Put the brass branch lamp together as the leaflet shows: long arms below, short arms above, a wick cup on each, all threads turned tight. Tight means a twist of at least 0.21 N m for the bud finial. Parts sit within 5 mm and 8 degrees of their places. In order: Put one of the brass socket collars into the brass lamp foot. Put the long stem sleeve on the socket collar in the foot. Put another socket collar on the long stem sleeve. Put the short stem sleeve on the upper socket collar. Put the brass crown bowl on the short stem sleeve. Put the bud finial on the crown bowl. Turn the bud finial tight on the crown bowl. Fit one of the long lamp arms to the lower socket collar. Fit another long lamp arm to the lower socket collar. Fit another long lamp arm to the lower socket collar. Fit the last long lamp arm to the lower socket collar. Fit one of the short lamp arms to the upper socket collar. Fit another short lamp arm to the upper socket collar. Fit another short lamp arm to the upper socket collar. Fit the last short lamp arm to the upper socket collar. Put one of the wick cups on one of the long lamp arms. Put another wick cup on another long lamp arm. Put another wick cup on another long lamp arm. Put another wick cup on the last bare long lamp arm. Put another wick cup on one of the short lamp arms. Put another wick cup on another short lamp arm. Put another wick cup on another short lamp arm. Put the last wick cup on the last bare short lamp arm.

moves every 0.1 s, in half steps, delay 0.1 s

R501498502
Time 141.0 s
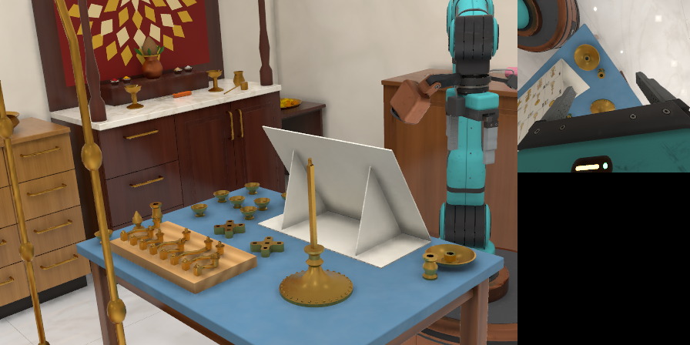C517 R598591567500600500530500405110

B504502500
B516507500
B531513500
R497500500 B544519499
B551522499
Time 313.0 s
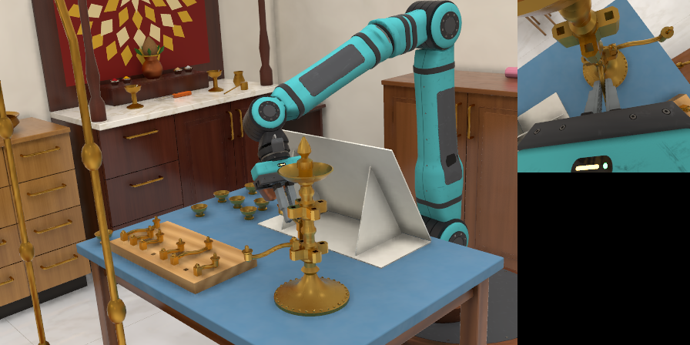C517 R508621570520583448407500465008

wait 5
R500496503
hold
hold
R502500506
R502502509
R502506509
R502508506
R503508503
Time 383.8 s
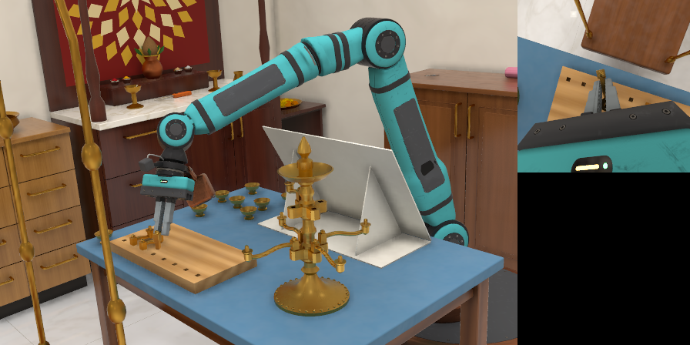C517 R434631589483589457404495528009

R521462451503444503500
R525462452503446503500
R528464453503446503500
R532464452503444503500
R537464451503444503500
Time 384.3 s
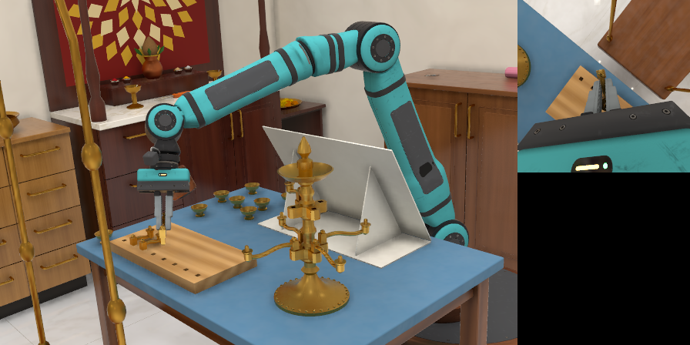C517 R438625580497590456401493492009

R542466451501444502500
R545466451501444502500
R550468450501444502500
R554468449500444503500
R558468451500444503500
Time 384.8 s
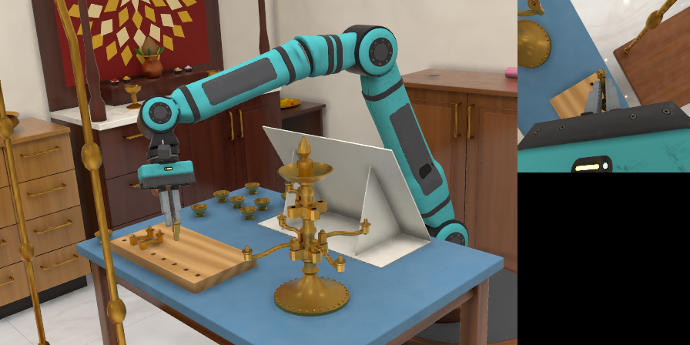C517 R446619570511590459410492457009

R562468450500444503500
R567470452500444503500
R571470451500444500500
R575472450500444500500
R581472450500444500500
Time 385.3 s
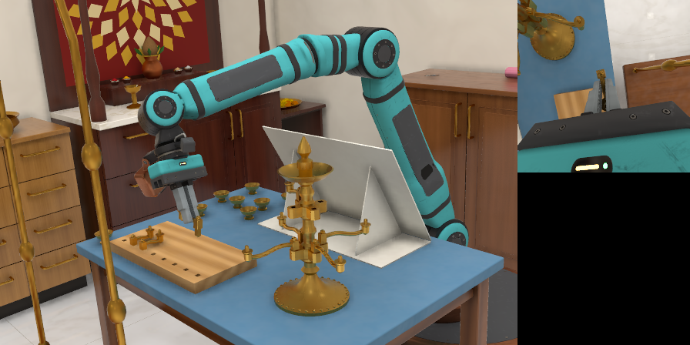C517 R456614561523591465430490430009

R584472450500444500500
R587472451499444498500
R591474450499446498500
R595476448499446498500
R599476450499444498500
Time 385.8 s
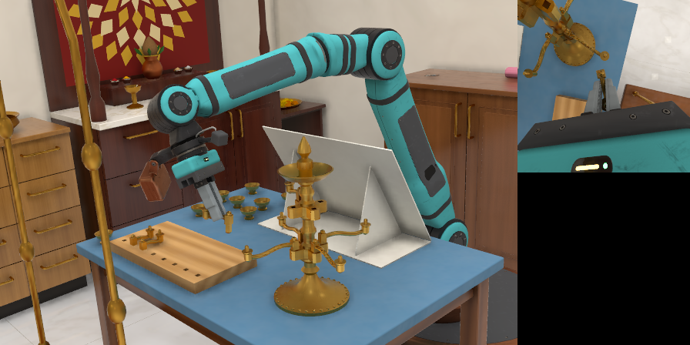C517 R473610550535591477463490408009

R601476452500444500500
R602476453500444500500
R600476455500444497500
R596478458500444497500
R590480461500444497500
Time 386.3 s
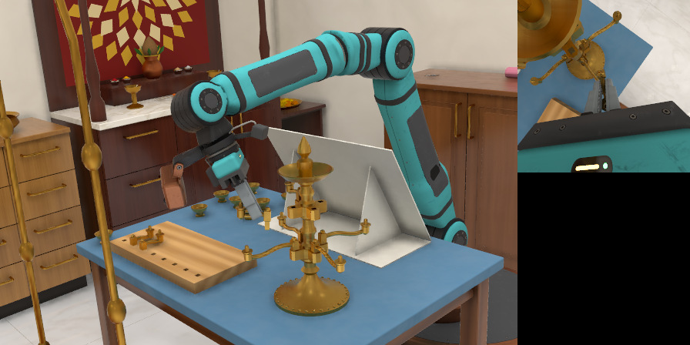C517 R490606542540591489495491401009

R585480465502446499500
R582480467502446499500
R576480472502446499500
R572482476502444499500
R566484479502444499500
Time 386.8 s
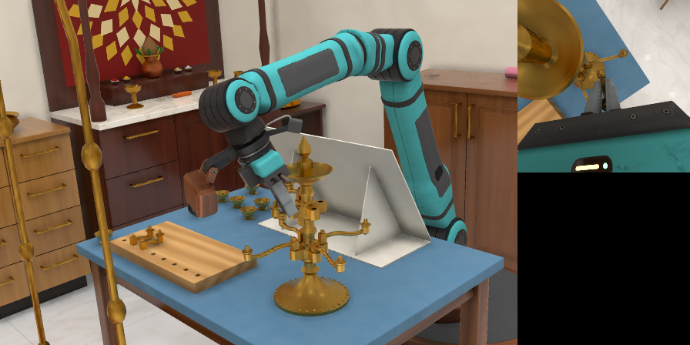C517 R506603534542591505531491405009

R563484481502444499500
R557486486503444500500
R552486490503444500500
R546486493503444500500
R541486496503446500500
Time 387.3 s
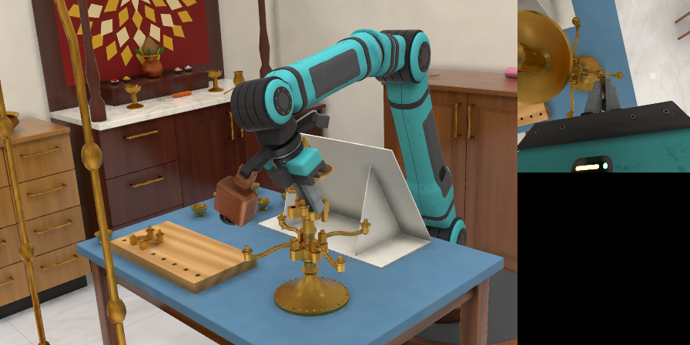C517 R519601530536590523566493425009

R536488499503446500500
R529488504503448500500
R519490504503462500500
hold
R505496503
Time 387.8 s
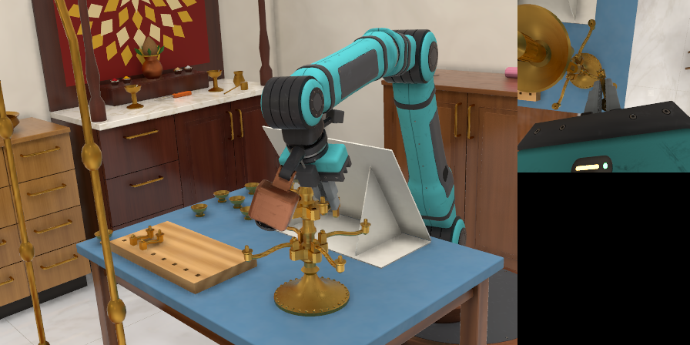C517 R524599530526590535587494450009

R503496503500496500500
hold
R501496502
hold
R501498502500498500500
R505496506501484502500
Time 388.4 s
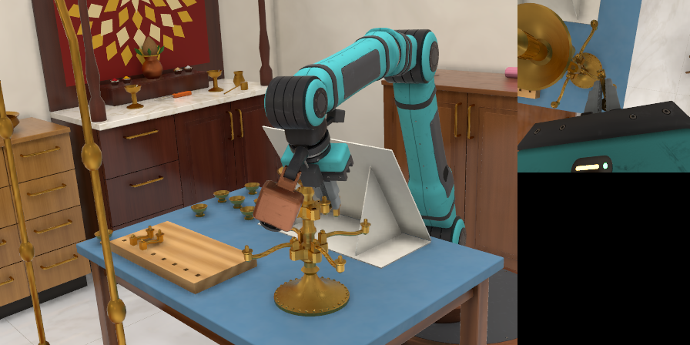C517 R525599530525590536588494453009

R511494509501468502500
R512492514503454503500
R509492516503448503500
R502494521503446503500
R498494525503444503500
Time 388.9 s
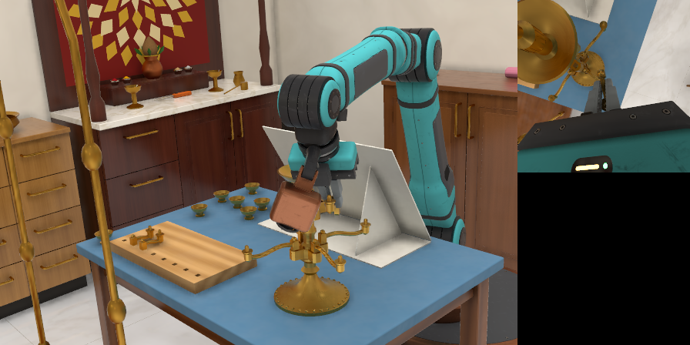C517 R526599531517589541595495471009

R492494531504444505500
R487494532504444505500
R482496534504444505500
R478498536502446506500
R476498536501452504500
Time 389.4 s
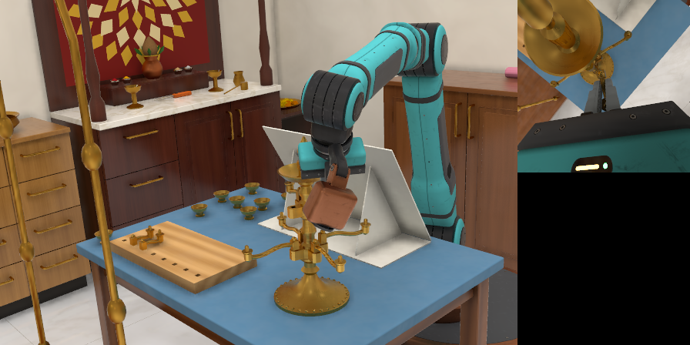C517 R524598536499589546600498507009

R477498535501458504500
R479498528500468503500
R484498521500476503500
R490498513
hold
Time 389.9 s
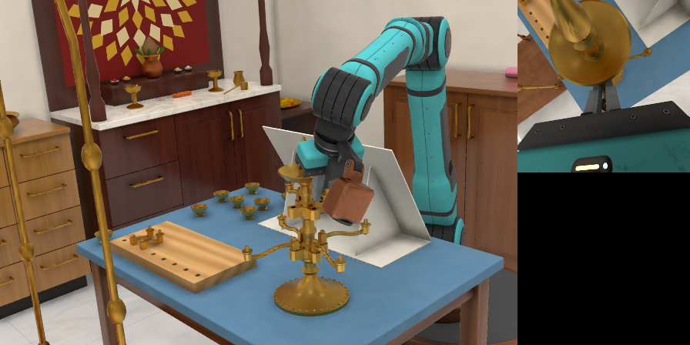C517 R520599542484588545594500533009

R500496506
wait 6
R501496504
hold
hold
R503498503
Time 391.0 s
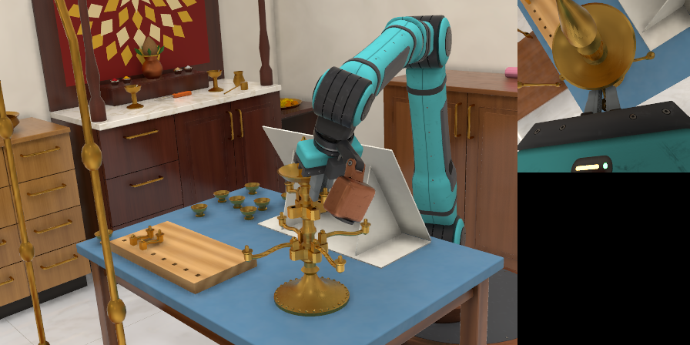C517 R519599543483588544593500536009

R501502502
hold
hold
hold
hold
R500500503
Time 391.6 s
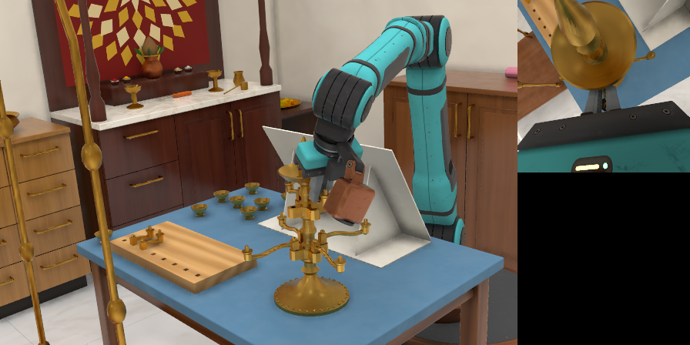C517 R519599543483588544593500536009

R500504503
R500506503
R501506502
hold
hold
hold
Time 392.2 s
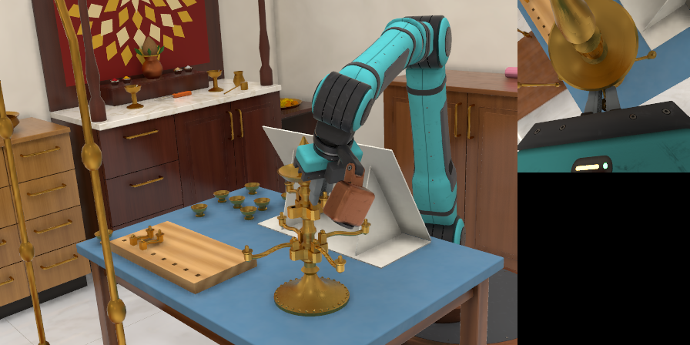C517 R519601543483588544593500536009

hold
R501506502
R501514502
R501520502
R501520502
hold
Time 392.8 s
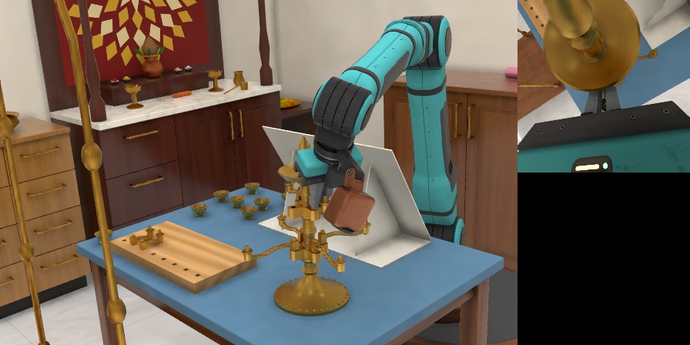C517 R519603543483588544593500536009

hold
hold
R501502502500500500510
R501502502500500500508
hold
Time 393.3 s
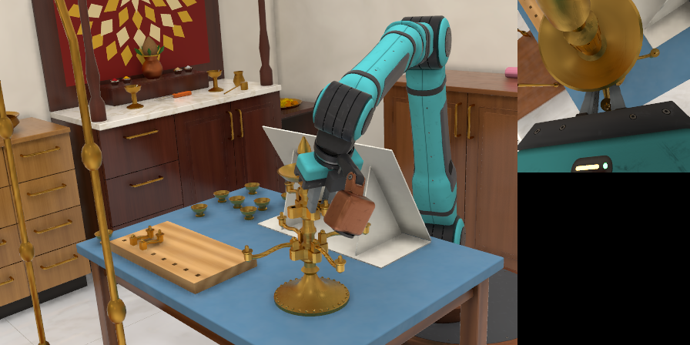C517 R519605542483588545593500536019

hold
R501496504
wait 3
R508472488499502498500
R512448474497508497500
R518430459495520494500
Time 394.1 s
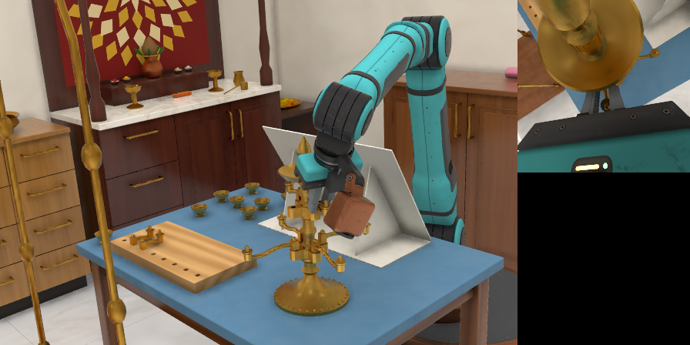C517 R519604542483588545593500536017

R520428452492532491506
R520436452491544489500
R515442456490550488500
R506454464489552491500
R492466472489554491500
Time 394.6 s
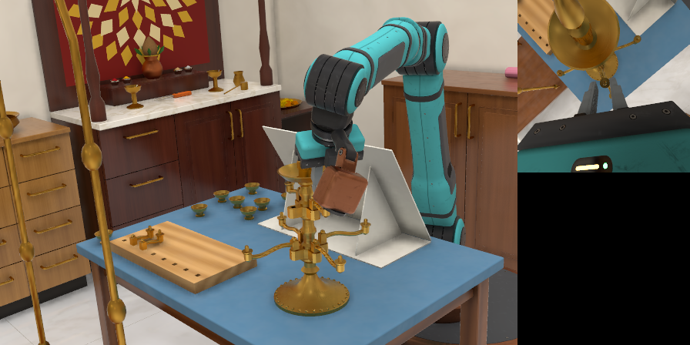C517 R522592534496590542599497516023

R477482485492554494500
R462496498493554495500
R445508512495556497500
R433518523496556498500
R419530531499556498500
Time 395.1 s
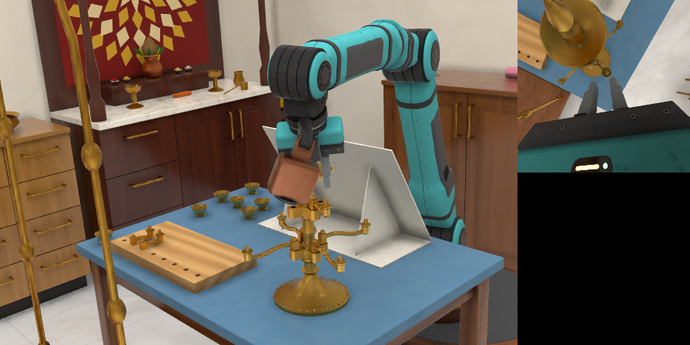C517 R518589530514593535598492481023

R409540541500554500500
R401550550503554500500
R392556558504554502500
R388562563504554502500
R387562564505554503500
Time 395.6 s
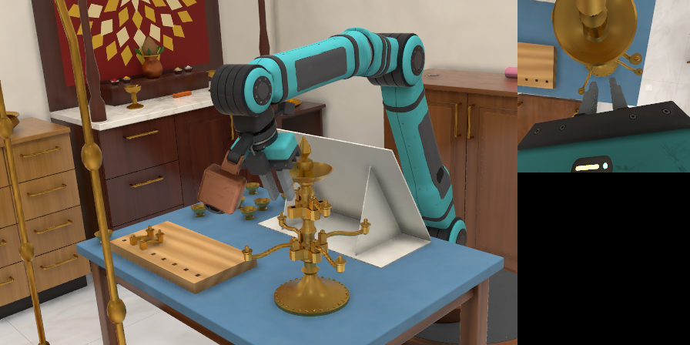C517 R501597538526592528585492448023

R392560565506554500500
R400554561506554500500
R410550558506554500500
R417544554506554500500
R426536552503554500500
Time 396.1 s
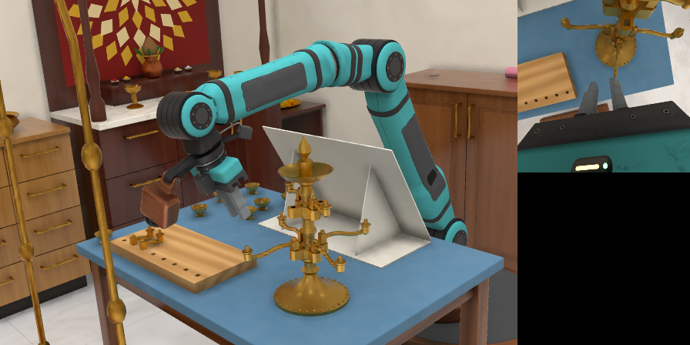C517 R482608548534592521563494423023

R432532550503554500500
R437528546502556499500
R442526543503556500500
R445524541502556499500
R450522540502554499500
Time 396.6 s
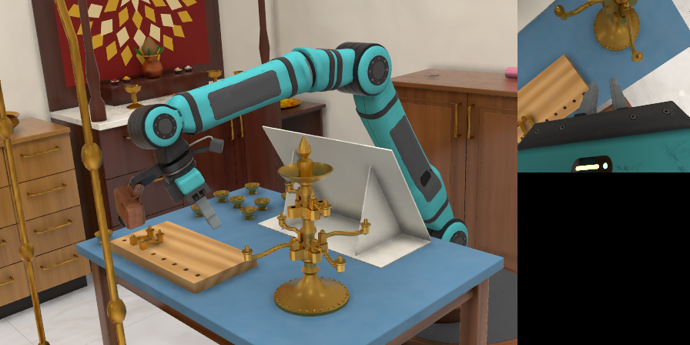C517 R467616558541591508528496404023

R451518538502554499500
R456516537502554499500
R457514536502556499500
R462512535500556500500
R462512535500556500500
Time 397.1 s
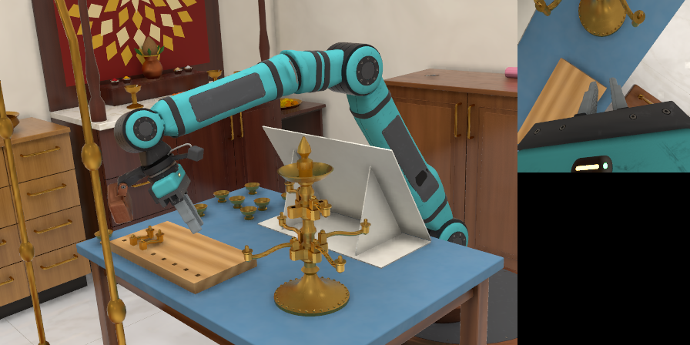C517 R458620565542590494492498400023

R463510534500554500500
R465510532500554500500
R466508531500554500500
R467506533500556500500
R469504531500556500500
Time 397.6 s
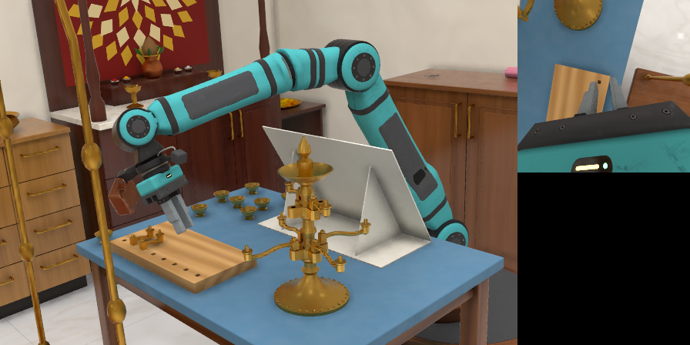C517 R451622571538590480457498410023

R469502531500556500500
R470504530500554500500
R472504529500554500500
R473502530500554500500
R475502532500556500500
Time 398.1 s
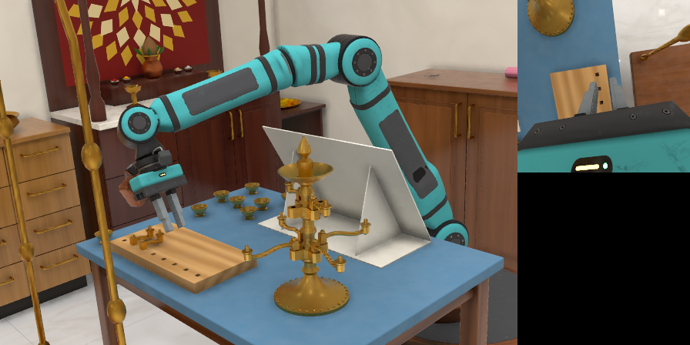C517 R445624576529590468428498431023

R475500532500556500500
R473504533500556500500
R473504533500556500500
R473504536500554500500
R476504536498552501500
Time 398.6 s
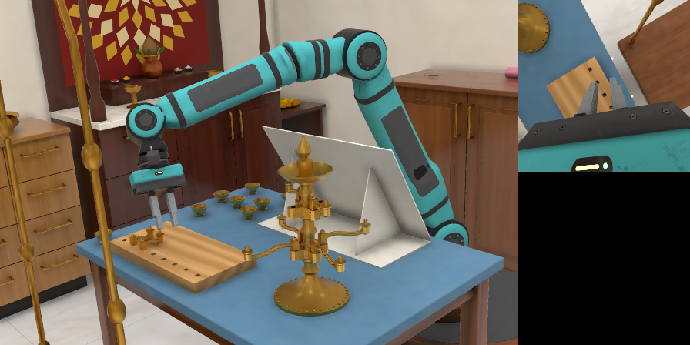C517 R440625582516590459408499461023

R482504528498538501500
R490502516498524501500
R496498508500510500500
hold
hold
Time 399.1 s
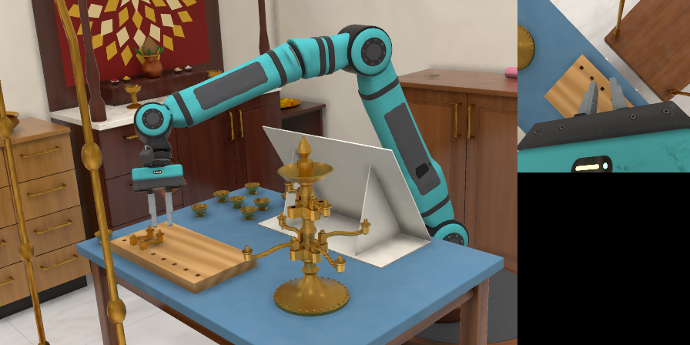C517 R436626587505590456401498485023

hold
R495500512500516500500
R487504524500532500500
R480506538497548500500
R476508546497554500500
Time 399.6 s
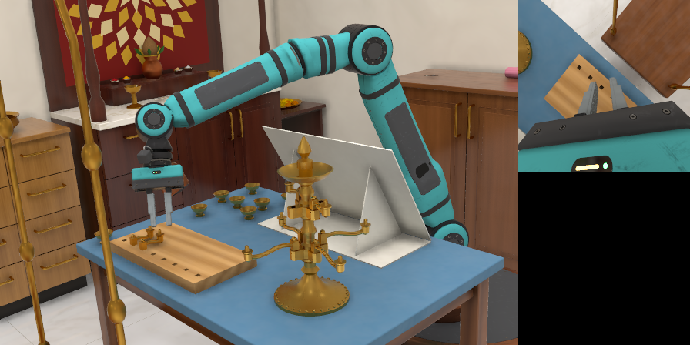C517 R435626589502590456400499494023

R476510549497554500500
R476512552498554501500
R477514553498554501500
R477516559498556501500
R479520565496556501500
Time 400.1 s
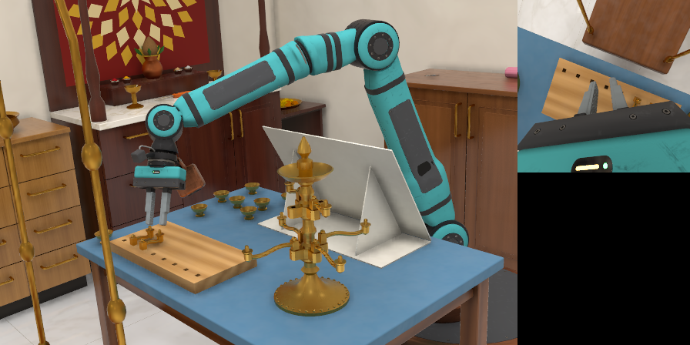C517 R430629598486589457404499529023

R480522569496556501500
R484526577496556501500
R484530584495554504500
R488534586495548504500
R492534583495542504500
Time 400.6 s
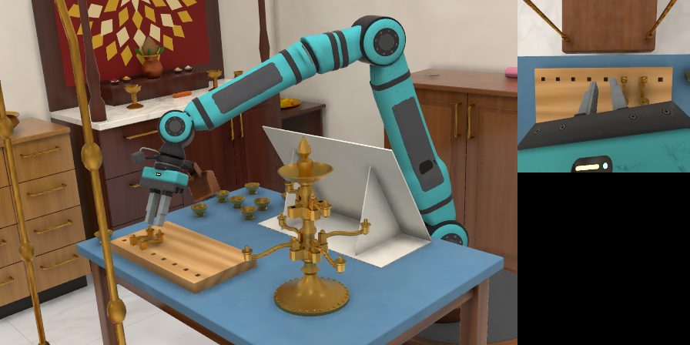C517 R426634612471588462421500561023

R496528569497532503500
R497522552497522503500
R501512533500512503500
hold
hold
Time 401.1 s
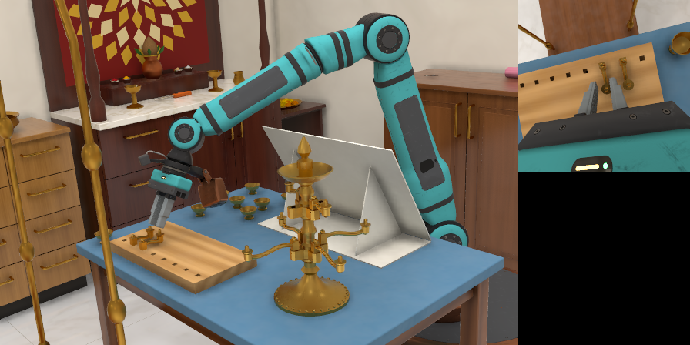C517 R425639623462586466433500574023

hold
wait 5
R500498497
hold
hold
hold
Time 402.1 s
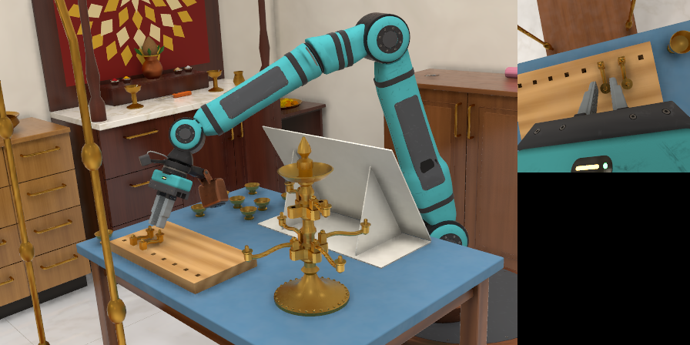C517 R425639623462586466433500575023

hold
R494516492
R485534482500498500500
R478546477
R478548477
R483538483
R490526488
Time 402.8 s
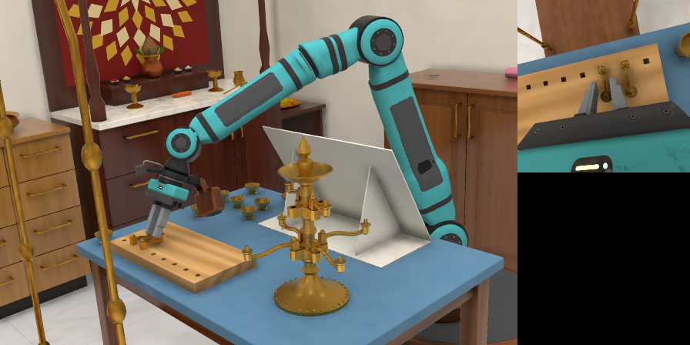C517 R422645620462586466433500574023

R495516494
R497506497
hold
hold
R500498500500500500478
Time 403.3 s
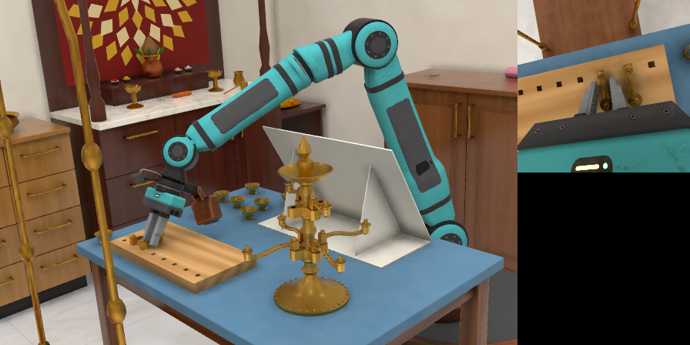C517 R421649619462586466433500574023

hold
hold
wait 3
R503480500
R504464502
R504454502
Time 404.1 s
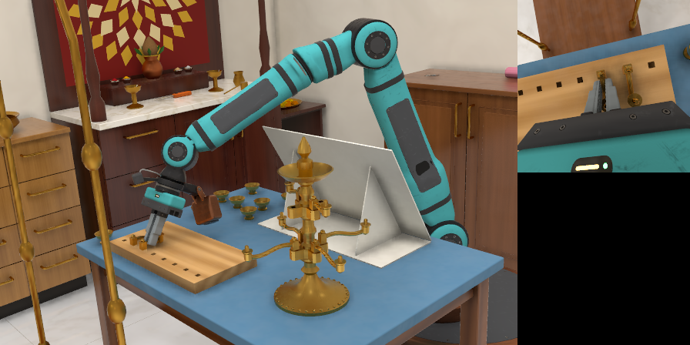C517 R421649619463586466433500574009

R504456502
R503470500
hold
hold
hold
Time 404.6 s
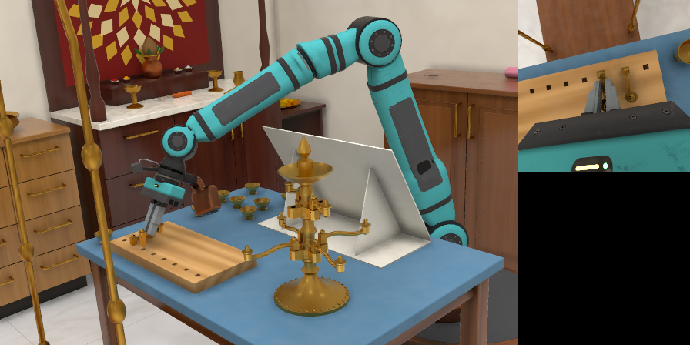C517 R421642619462586466433500574009

hold
R518488485500488500500
R534480469500478500500
R555470451500464500500
R565464440500454500500
R571460435500448500500
